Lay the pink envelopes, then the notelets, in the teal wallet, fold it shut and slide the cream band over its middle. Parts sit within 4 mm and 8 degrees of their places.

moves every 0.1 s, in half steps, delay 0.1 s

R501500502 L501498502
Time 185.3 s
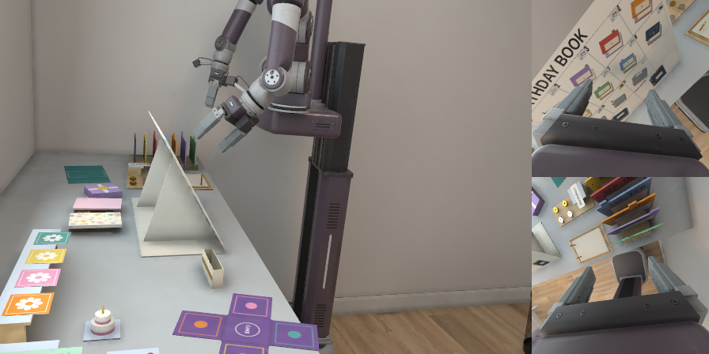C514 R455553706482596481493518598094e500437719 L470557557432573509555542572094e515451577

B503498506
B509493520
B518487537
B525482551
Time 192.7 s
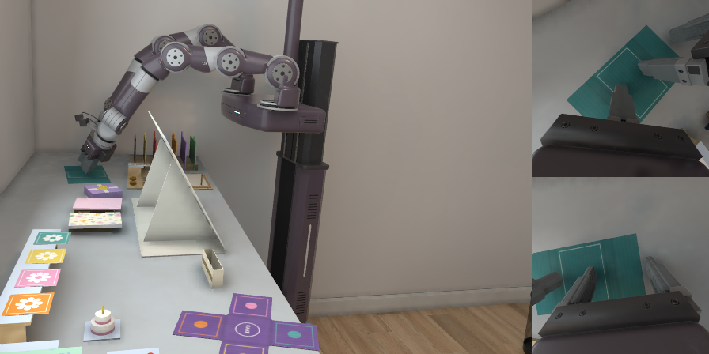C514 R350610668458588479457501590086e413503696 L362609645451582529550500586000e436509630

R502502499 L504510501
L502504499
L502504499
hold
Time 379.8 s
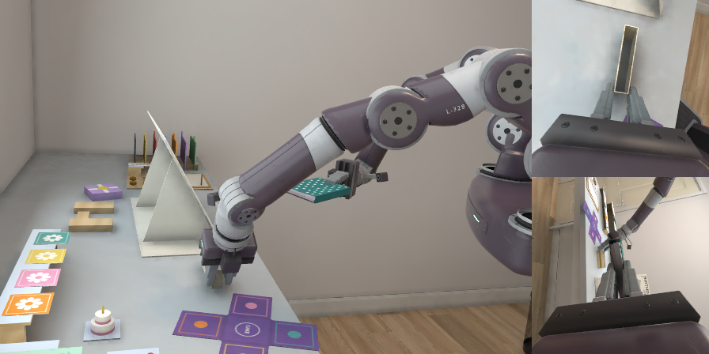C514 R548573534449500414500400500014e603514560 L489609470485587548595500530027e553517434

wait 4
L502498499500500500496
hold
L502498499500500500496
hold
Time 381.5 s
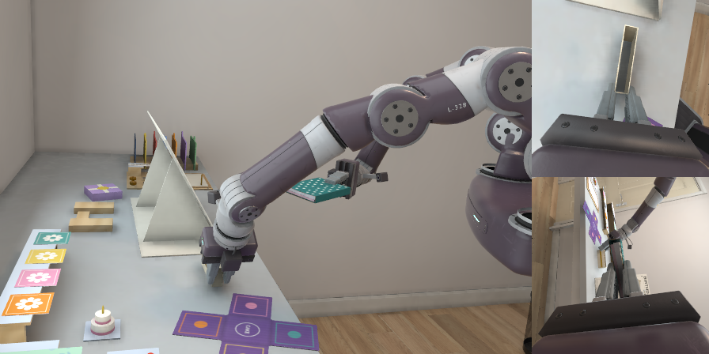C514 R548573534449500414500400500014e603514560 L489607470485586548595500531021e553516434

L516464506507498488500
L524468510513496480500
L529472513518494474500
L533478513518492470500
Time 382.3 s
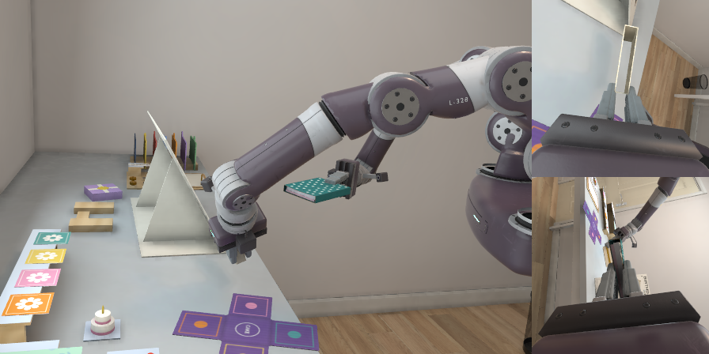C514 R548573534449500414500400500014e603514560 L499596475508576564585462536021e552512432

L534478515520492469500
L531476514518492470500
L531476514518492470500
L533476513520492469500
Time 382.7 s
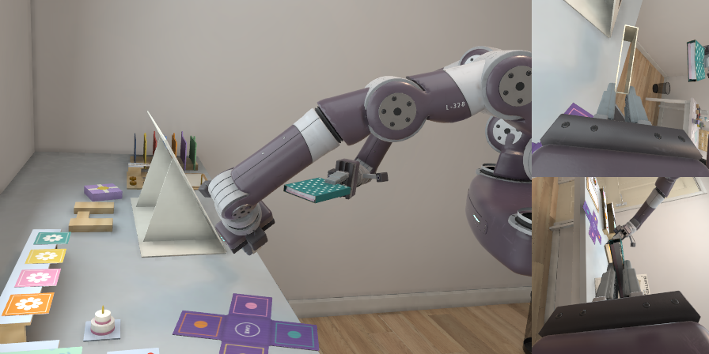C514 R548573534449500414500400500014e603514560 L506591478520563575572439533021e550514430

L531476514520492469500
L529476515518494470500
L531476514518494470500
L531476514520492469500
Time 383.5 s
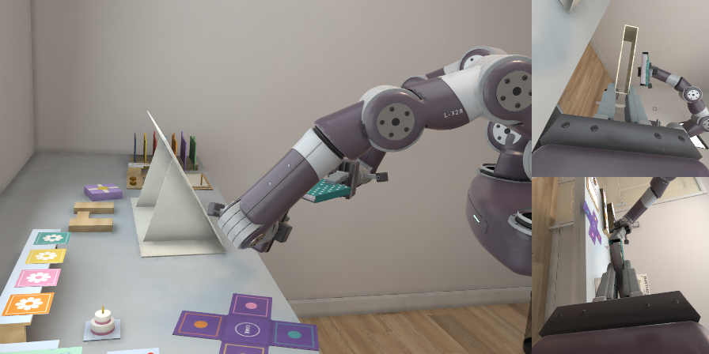C514 R548573534449500414500400500014e603514560 L518581485531528591532407518021e549517429

L529474513521492471500
L529476513518494470500
L528478519516494475500
L526484526513494480500
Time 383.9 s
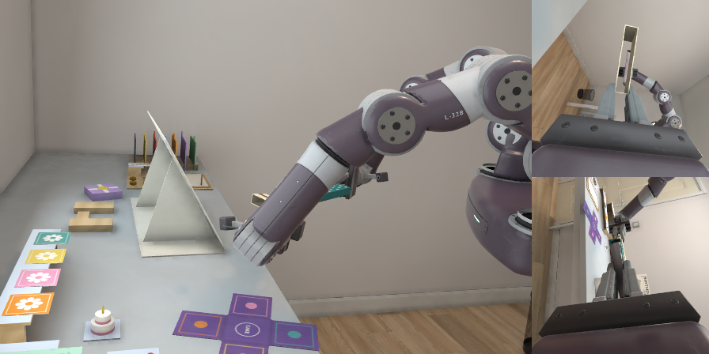C514 R548573534449500414500400500014e603514560 L524576488529508595509401505021e550518429

L524492533509498487500
L522498533505500494500
L515500525
L508498512
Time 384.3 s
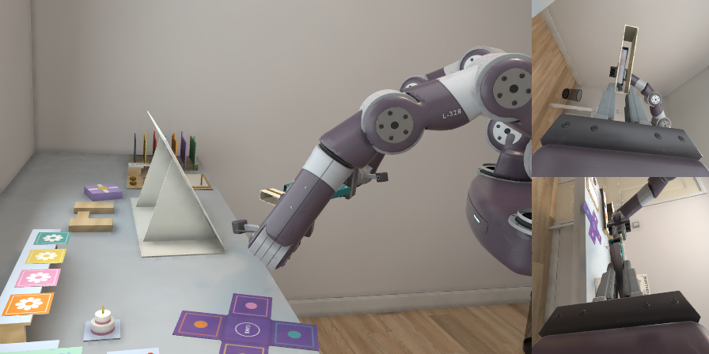C514 R548573534449500414500400500014e603514560 L529575495528500596501400500021e551519433

hold
hold
hold
L505498503
L509498508
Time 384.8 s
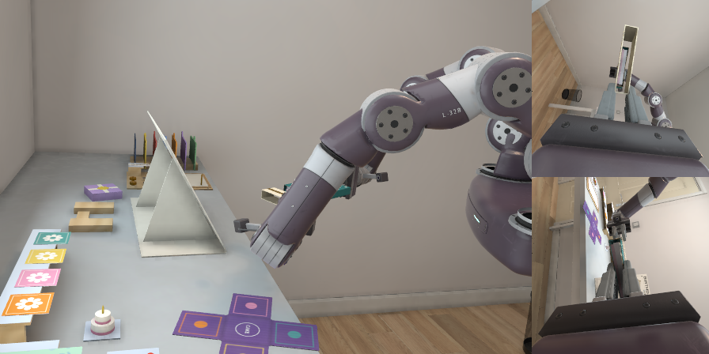C514 R548573534449500414500400500014e603514560 L529575496528500596501400500021e551518434

L514496519502498499500e510500512
L518496526e511498518
L519496524e511496516
L518496518
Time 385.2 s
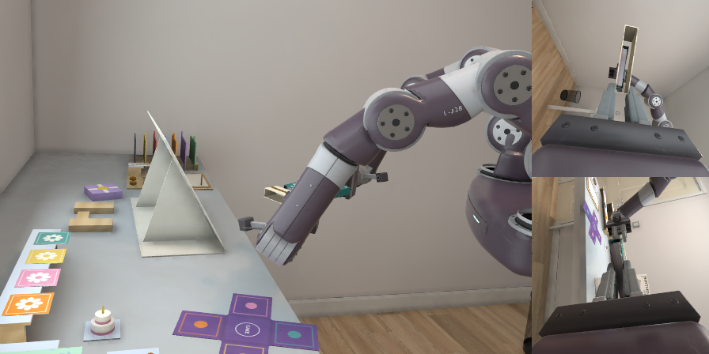C514 R548573534449500414500400500014e603514560 L531575500527500596501400499021e553518436

L513498511
L510498505499500498500
hold
L502498499
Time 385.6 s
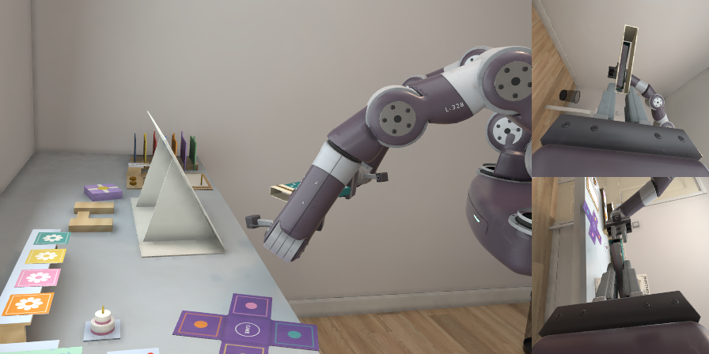C514 R548573534449500414500400500014e603514560 L534575503527500596500400500021e554517438

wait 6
L500498500
L501500502
L501500504
L506498505
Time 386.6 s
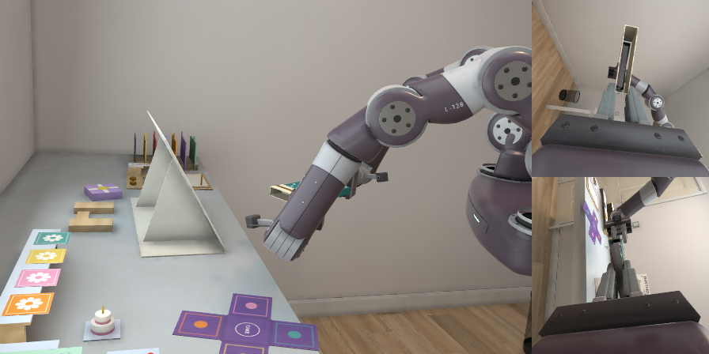C514 R548573534449500414500400500014e603514560 L534575504527500596500400500021e554517439

L510498505
L510498505
L507498504
L505498503
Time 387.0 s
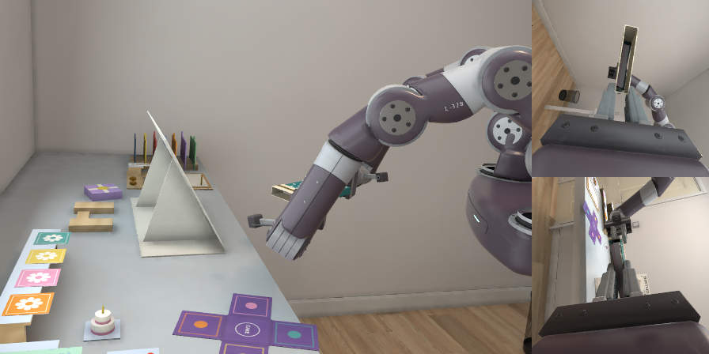C514 R548573534449500414500400500014e603514560 L535575505527500596500400500021e555517440

hold
hold
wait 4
L501498496
L498498494
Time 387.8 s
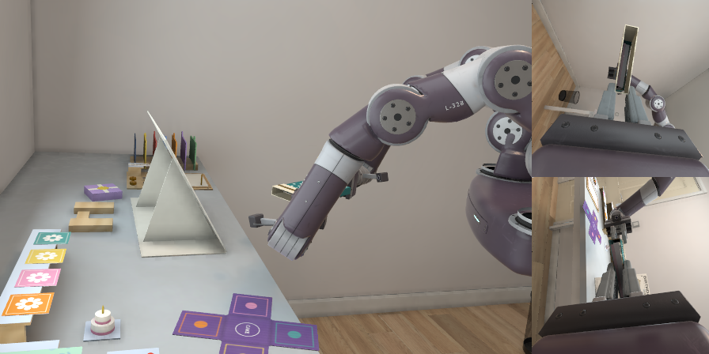C514 R548573534449500414500400500014e603514560 L535575505526500596500400500021e555517440

L494498493504502499500
L493498496506504498500
hold
L501498502501500498500
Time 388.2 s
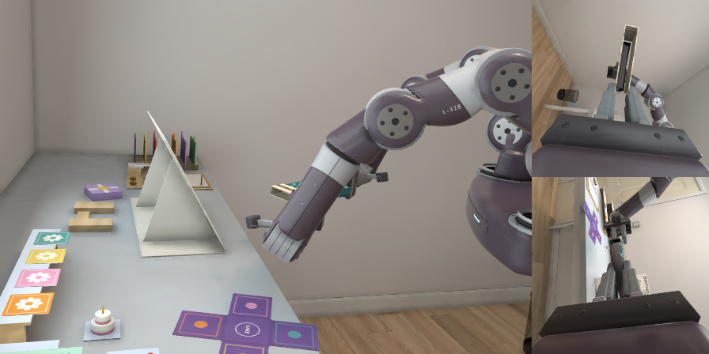C514 R548573534449500414500400500014e603514560 L534575505528498596499400498021e554519440

L508498506
L513498509500500500500
L512498507
L509498504
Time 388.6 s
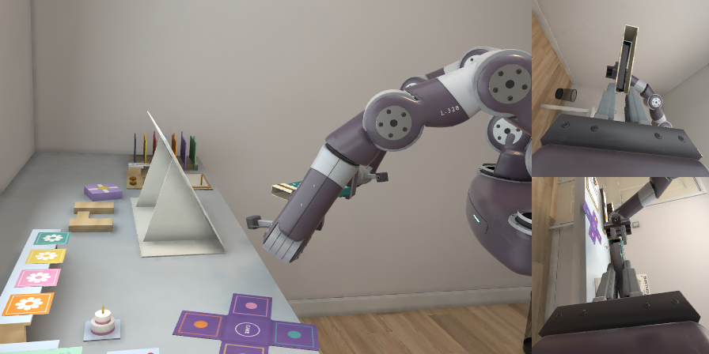C514 R548573534449500414500400500014e603514560 L535575506528497596498400497021e554519441

L505498503
hold
hold
hold
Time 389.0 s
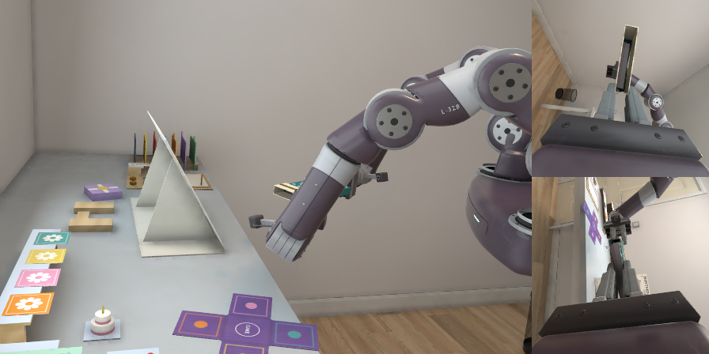C514 R548573534449500414500400500014e603514560 L536575507528497596498400497021e555519441

hold
hold
L501498498
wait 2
L504498501
L510498505
L519496515
L528496523
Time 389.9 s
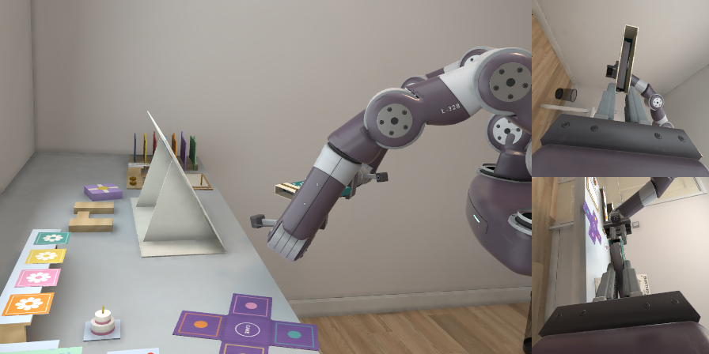C514 R548573534449500414500400500014e603514560 L537575508528497596498400497021e555518442

L533498528
L535498529
L535496529
L533496528
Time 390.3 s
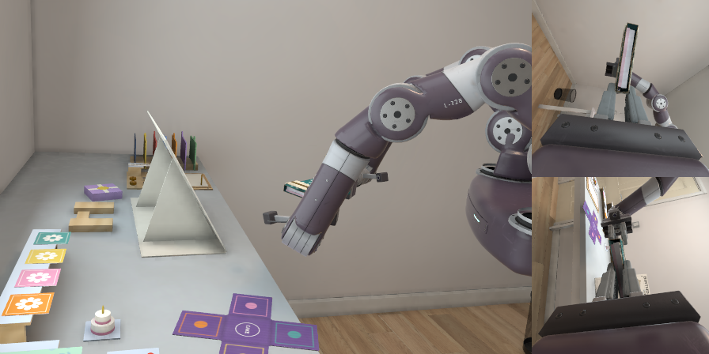C514 R548573534449500414500400500014e603514560 L544575514528497596498400497021e558516446

L528496523
L523498516
L515498510
L507498504
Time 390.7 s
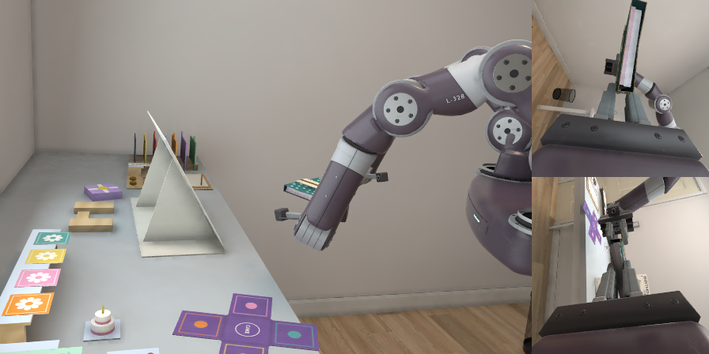C514 R548573534449500414500400500014e603514560 L550574519528497596498400498021e561515450

L504498501
hold
hold
hold
L501498498500500500521
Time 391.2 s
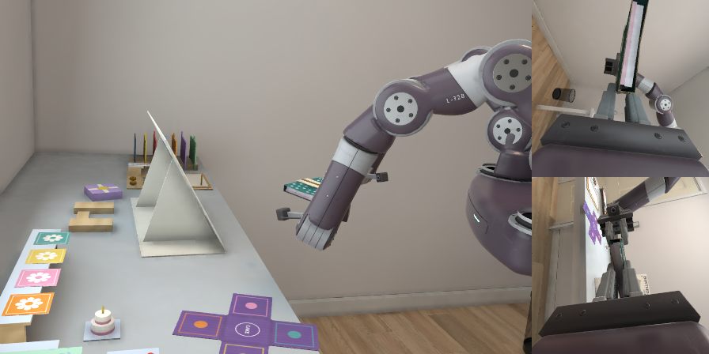C514 R548573534449500414500400500014e603514560 L550574520529497596498400498021e561515451

hold
hold
hold
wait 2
L503498495
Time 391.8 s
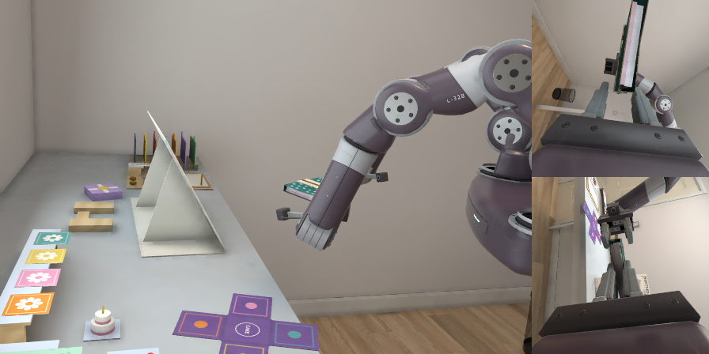C514 R548573534449500414500400500014e603514560 L550574520529497596498400498042e561515451

L507498490
L518498476
L525498464
L521498457498502507500
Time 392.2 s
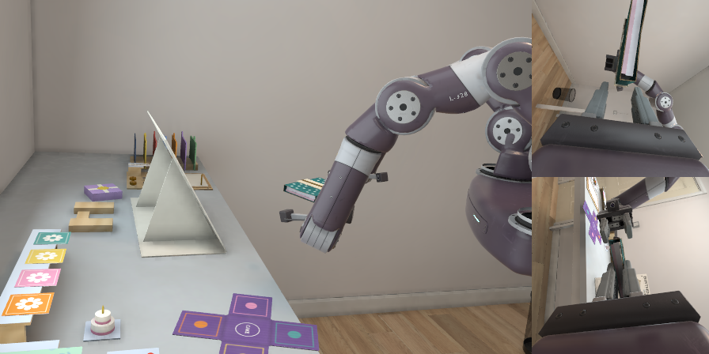C514 R548573534449500414500400500014e603514560 L553574517528497596498400498042e561514450

R501498496 L512500455495504512500
R497502490500502500500 L497502455489506520500
R491508482500506500500 L483502455485506529500
R477518463500512500500 L475500457484506532500
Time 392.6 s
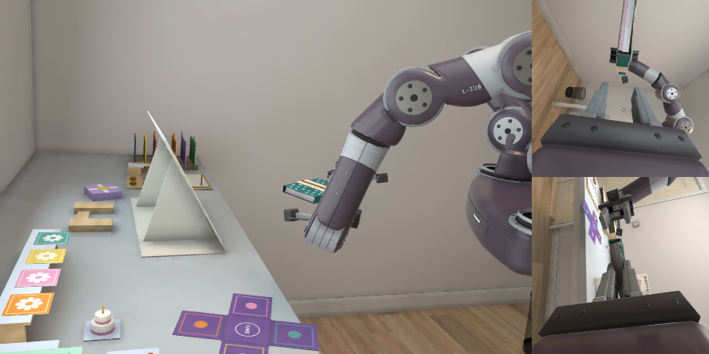C514 R548574533448500414500400500014e603514560 L553575507531506595510401503042e562509444

R463526444500518500500 L471500458483508534500
R455534432501522502500 L471500456481508535500
R451538425501524502500 L471500456483508534500
R451538425500526500500 L471500458483508534500
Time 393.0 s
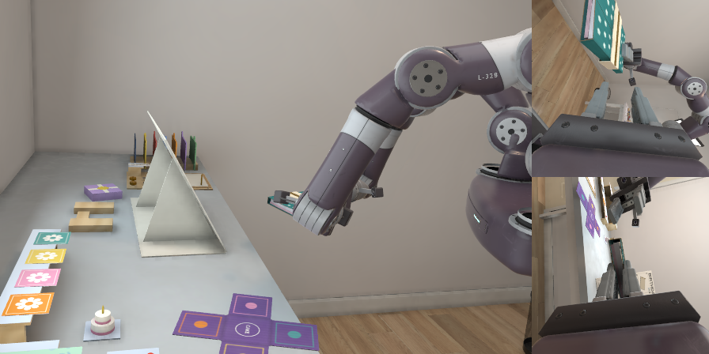C514 R539580521437500422500400500014e599517553 L547575498531526591535407514042e563502438

R451540425500526500500 L469500457482506532500
R452540426500526500500 L471500456482506532500
R452538426500526500500 L471500458483508534500
R455540430500524500500 L469500459481508535500
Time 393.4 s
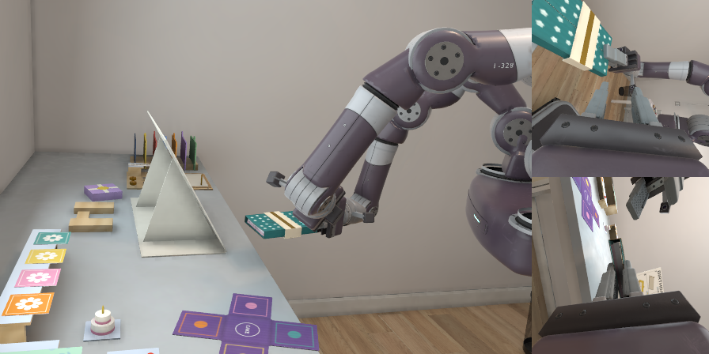C514 R528589505423500436500400500014e591523539 L540576489527545585557421523042e565495433

R461542436500522500500 L469500457480506533500
R471546456500516500500 L469500459482506532500
R483552476500510500500 L469498459482508532500
R493550490 L469498459482508532500
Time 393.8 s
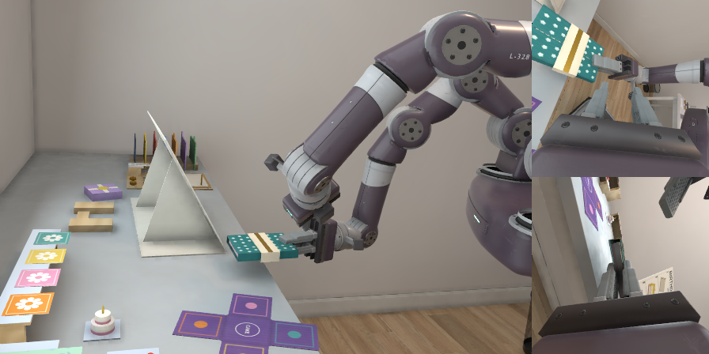C514 R520599493415500447500400500014e587532524 L533576480518561577576442529042e568490430

R497544497e505548494 L469498459483506534500e507488496
R499534498 L469498457483506534500
R502522499 L469496457480506533500
R502510499 L468494459480506533500
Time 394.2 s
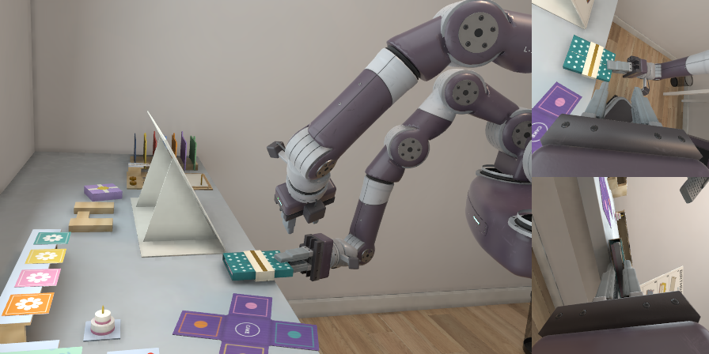C514 R519608492415500448500400500014e587542522 L526576470505573568589467530042e572485428

R502506501 L469496459482508532500
L470496461484506532500
L474496466485506527500
L483498478490504517500
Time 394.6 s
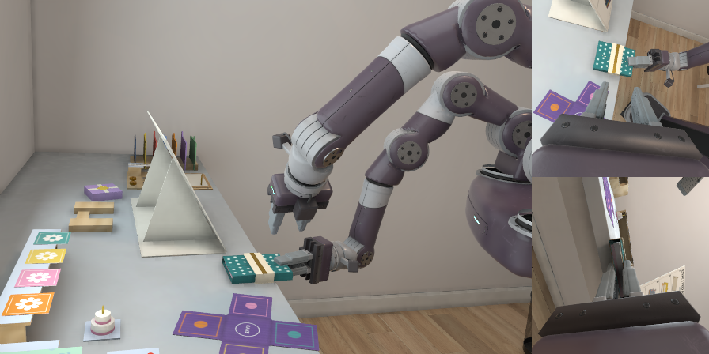C514 R519610492415500448500400500014e587544522 L519575462491580559595490529042e576482426

L492498488495502510500
L498498494497500505500
L502498499
hold
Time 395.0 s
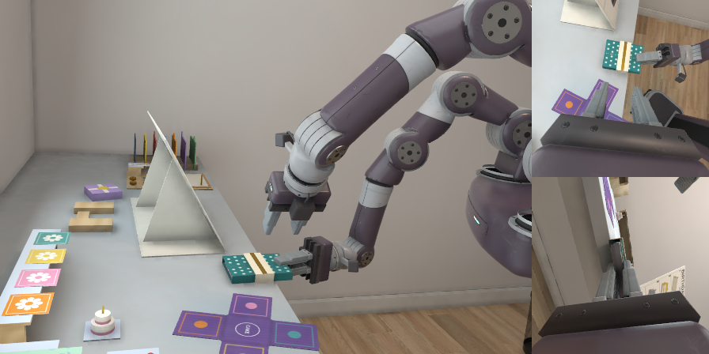C514 R519610493415500448500400500014e587544522 L516575459485582555596500527042e577482426

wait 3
R502498501 L502498501
L503498503
hold
hold
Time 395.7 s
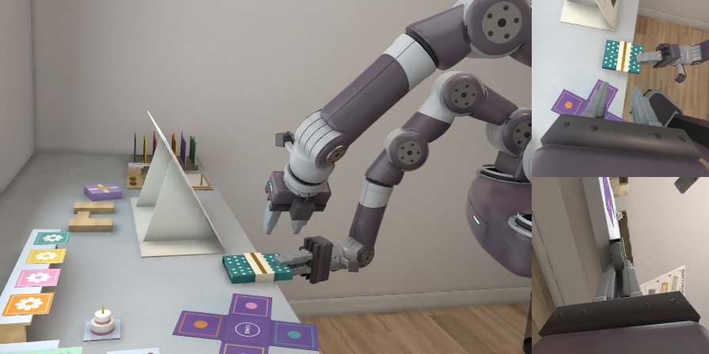C514 R519610493415500448500400500014e587544522 L517575459485582555596500527042e577482426

hold
R502498501500500500521
hold
hold
hold
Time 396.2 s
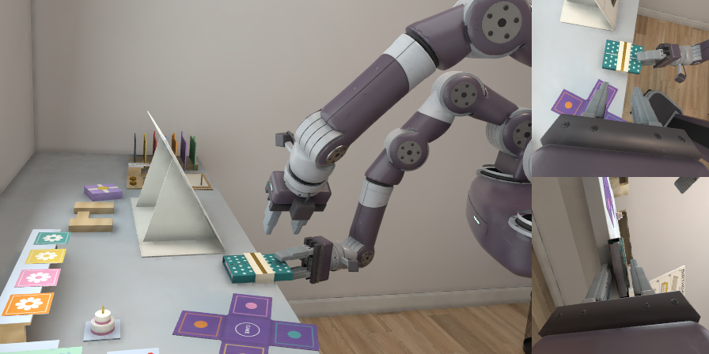C514 R519610493415500448500400500035e587544522 L517575459485582555596500527042e577482426

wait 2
R509498502
R518498503
R531498508500502500500
R543494511500504500500
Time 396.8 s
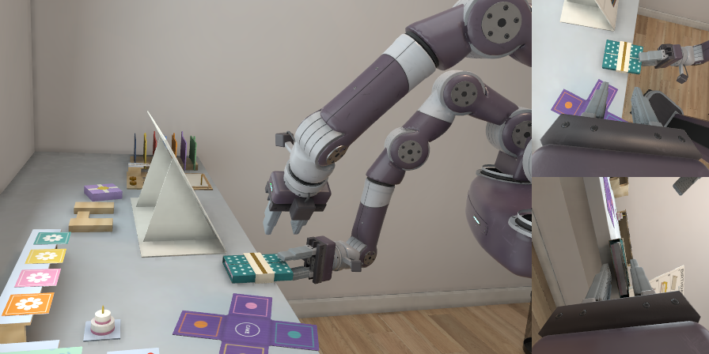C514 R521610493415501448500400500035e587544523 L517575459485582555596500527042e577482426

R536482510498514501500
R523472506499524502500
R506468500501526502500
R493468496500524500500
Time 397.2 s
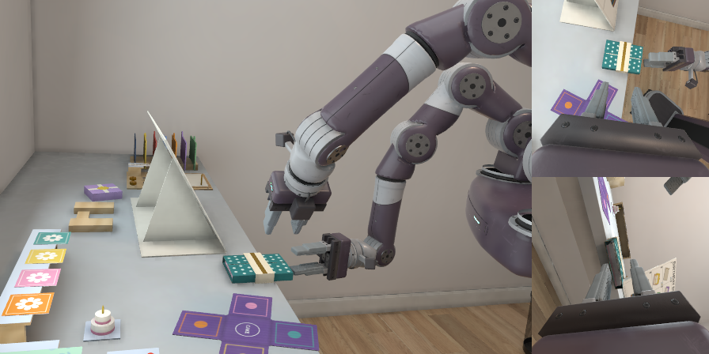C514 R528606495409500459500400500035e590539520 L517575459485582555596500527042e577482426

R488478495498514501500
R491490496499506502500
R494496500
hold
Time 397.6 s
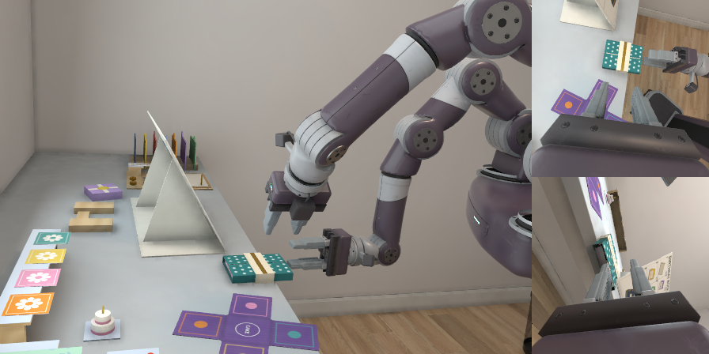C514 R525603494406500467500400500035e590535515 L517575459485582555596500527042e577482426

hold
hold
R501496502500504500500
R497494503500506500500
R496496501500506500500
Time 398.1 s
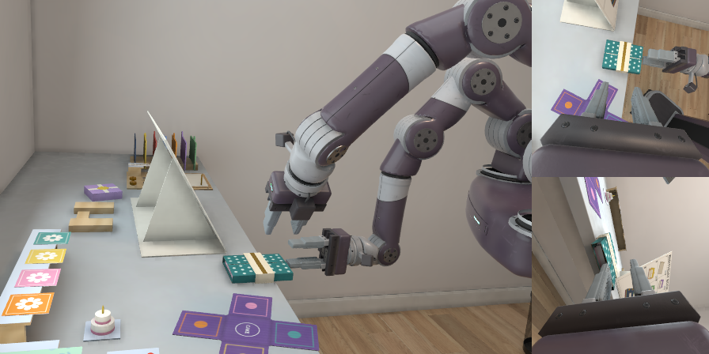C514 R525602495405500469500400500035e590535514 L517575459485582555596500527042e577482426

R496496499500504500500
R495496497500502500500
R493498498
R493498498
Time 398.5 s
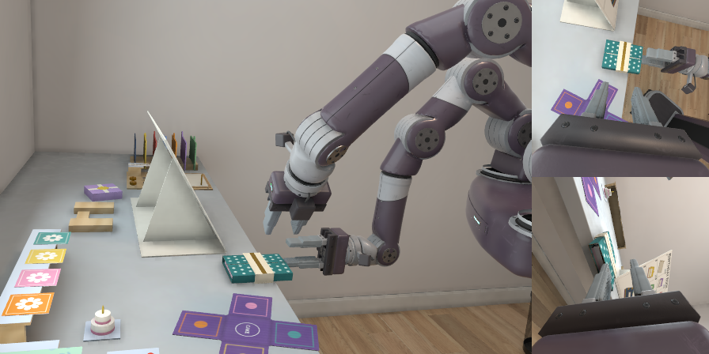C514 R523602494404500471500400500035e590535512 L517575459485582555596500527042e577482426

R491498498
R484498496
R475498493
R473498491
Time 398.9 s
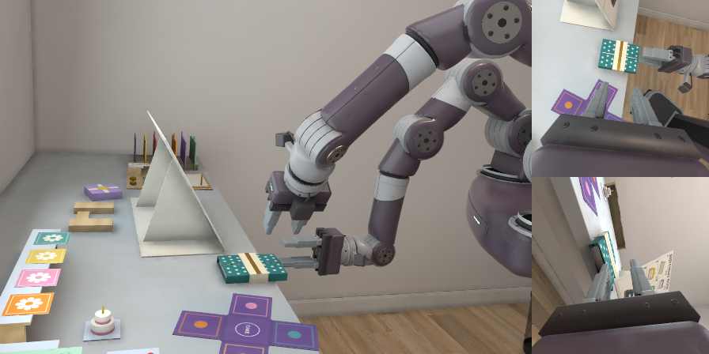C514 R520602493404500471500400500035e589535512 L517575459485582555596500527042e577482426

R473498493
R480500495
R484498496
R491498496
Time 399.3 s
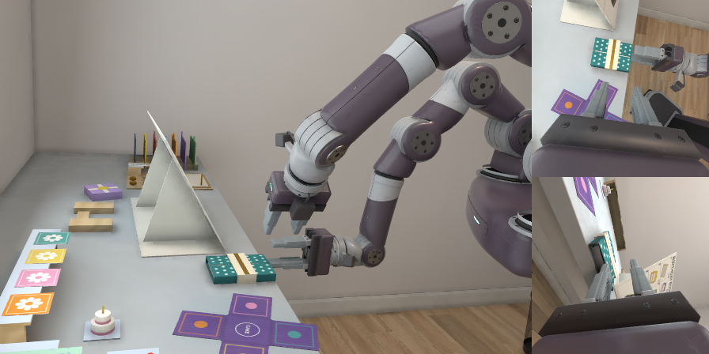C514 R514602492404500471500400500035e587536511 L517575459485582555596500527042e577482426

R495498497
R498498501
hold
hold
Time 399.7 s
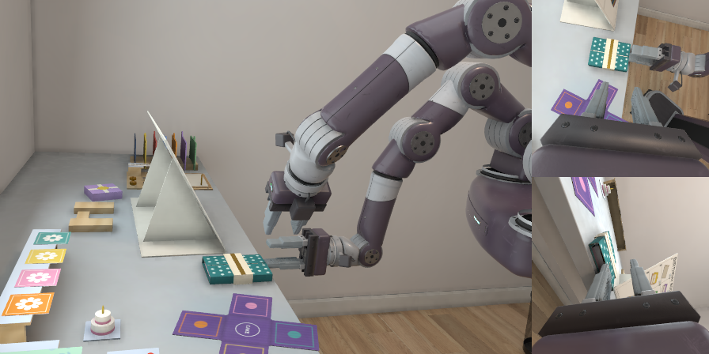C514 R513602491404500471500400500035e587536511 L517575459485582555596500527042e577482426

hold
R507496502 L502498501500500500540
R513496502500500500540 L502498501500500500540
R527492507500498500540 L502498501500500500535
R541488511500496500540
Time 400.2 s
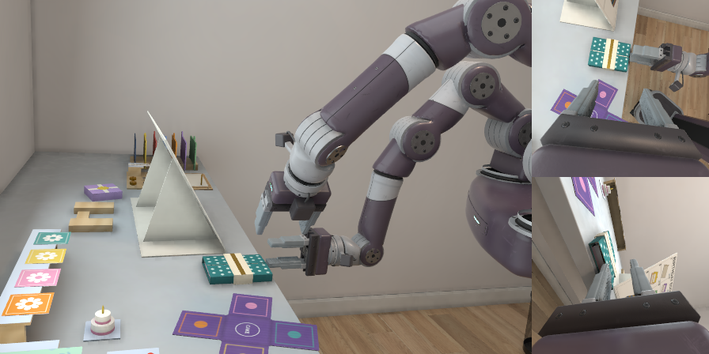C514 R514602492404500471500400500036e587536511 L517575459485582555596500527083e577482426

R552480516500492500526
R559474516501488502500
R561470516501486502500
R556472515500486500500
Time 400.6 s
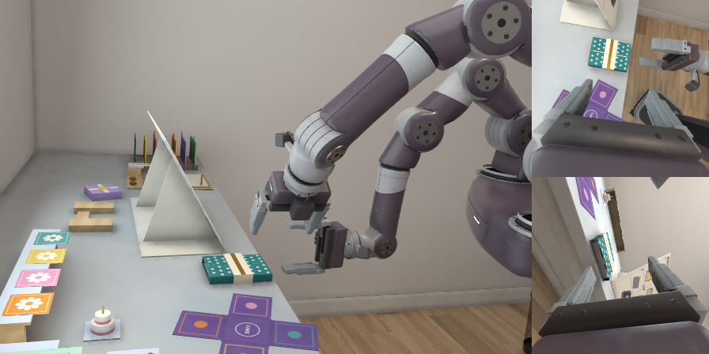C514 R524598495406501466500400499093e590531515 L517575459485582555596500527094e577482426

R539478512498490501500e504480528
R523488506499494502500e495492518 Le504504501
R511494503 L502498499
R504498501
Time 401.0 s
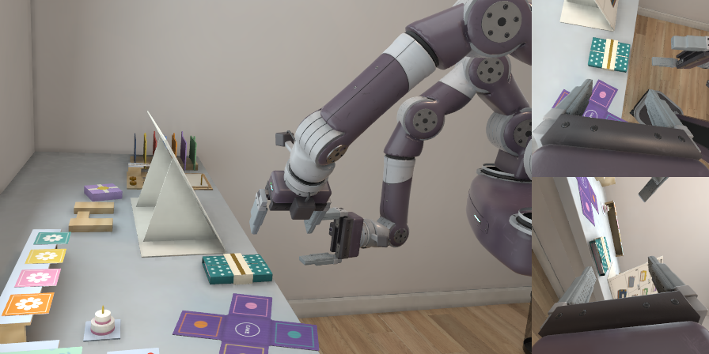C514 R533594497409500460500400500093e591526521 L517575459485582555596500527094e577482426

hold
hold
hold
hold
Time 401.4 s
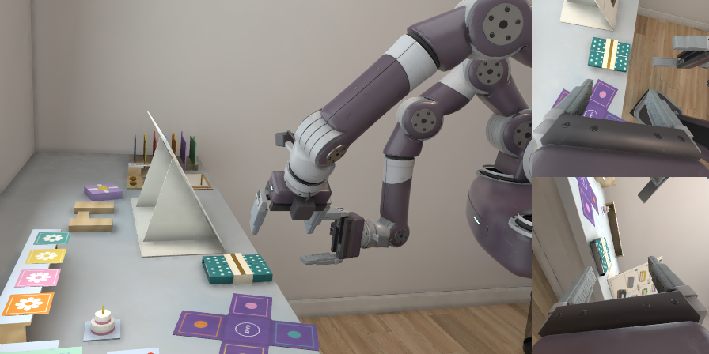C514 R533594497409500459500400500093e591526521 L517575459485582555596500527094e578482426

hold
hold
hold
hold
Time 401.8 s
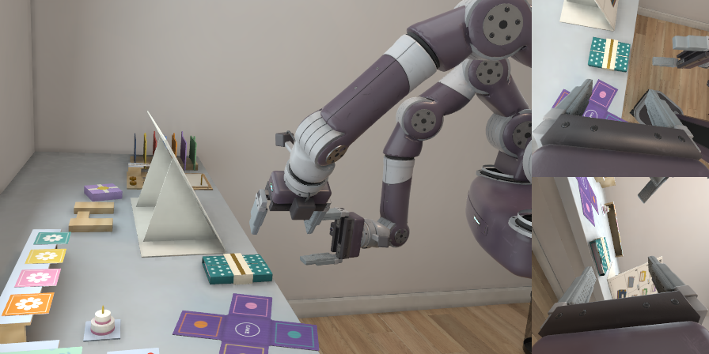C514 R533594497409500459500400500093e591526521 L517575459485582555596500527094e578482426

hold
hold
hold
hold
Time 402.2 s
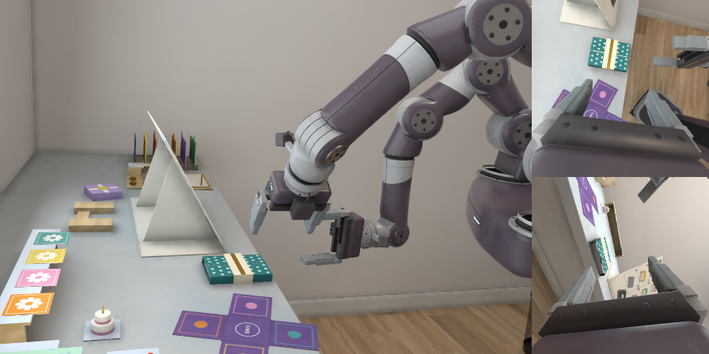C514 R533594497409500459500400500093e591526521 L517575459485582555596500527094e578482426

done
